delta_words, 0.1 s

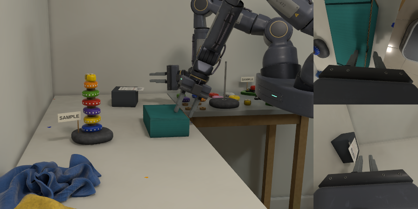R -17 275 1737, -97 5 25, -3 -100 7, 18. L 101 339 1359, -38 92 -6, 91 38 14, 45. Base. Camera 407, 0 22 97, 100 -1 0

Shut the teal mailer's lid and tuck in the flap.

R left 3 down 2 away 9 tipaway 3 L right 2 up 11 away 1 tipaway 0 close 1 B500500500
